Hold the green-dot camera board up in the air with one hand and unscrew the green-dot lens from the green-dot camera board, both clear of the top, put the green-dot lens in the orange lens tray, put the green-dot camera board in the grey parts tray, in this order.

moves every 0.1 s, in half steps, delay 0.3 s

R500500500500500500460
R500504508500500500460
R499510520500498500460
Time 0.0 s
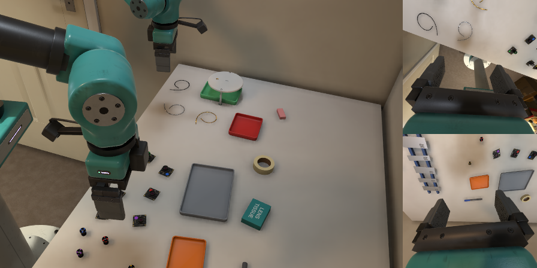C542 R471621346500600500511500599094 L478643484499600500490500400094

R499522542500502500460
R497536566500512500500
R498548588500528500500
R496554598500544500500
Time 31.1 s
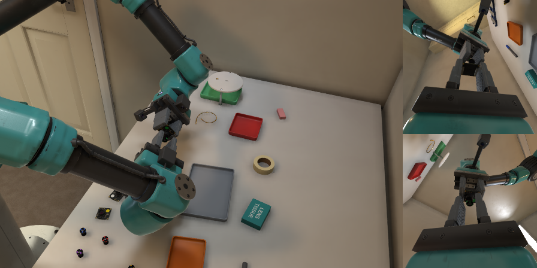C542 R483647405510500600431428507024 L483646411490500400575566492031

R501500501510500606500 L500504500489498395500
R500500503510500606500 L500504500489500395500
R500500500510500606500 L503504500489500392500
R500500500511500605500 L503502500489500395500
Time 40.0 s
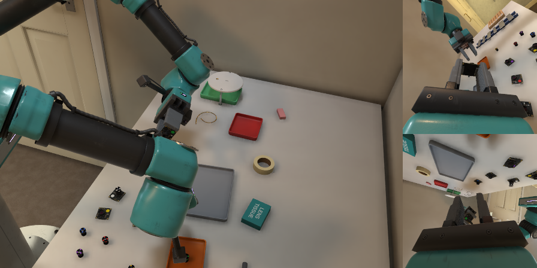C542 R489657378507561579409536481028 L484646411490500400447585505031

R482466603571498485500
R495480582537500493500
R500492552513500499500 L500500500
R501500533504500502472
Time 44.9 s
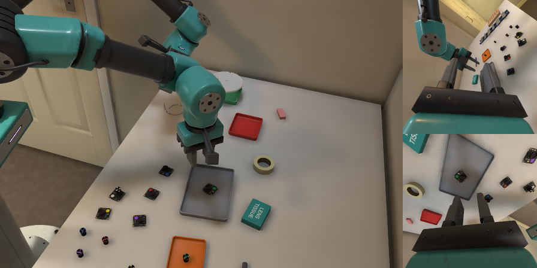C542 R503660404500600500409500458030 L483636449490500400461592503048

hold
hold
hold
hold
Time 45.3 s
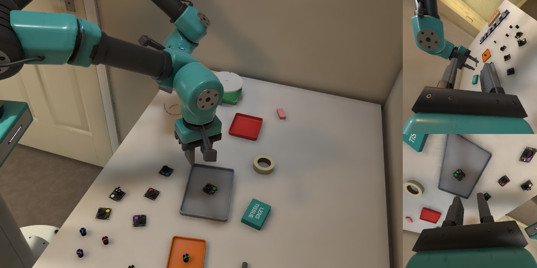C542 R502660404500600500409500458030 L483636449491500400461592503048

hold
hold
hold
hold
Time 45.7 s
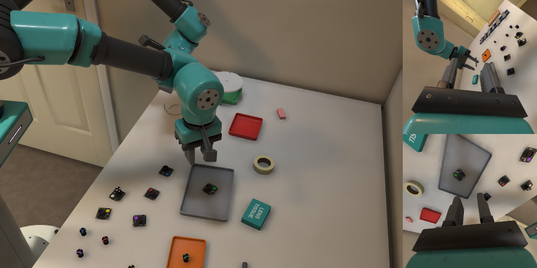C542 R502660404500600500409500458030 L483636449491500400461592503048

hold
hold
hold
hold
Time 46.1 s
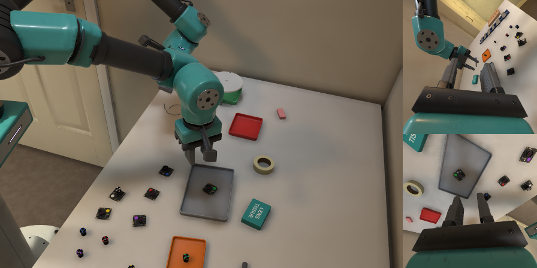C542 R502660404500600500409500458030 L483636449491500400461592503048

done
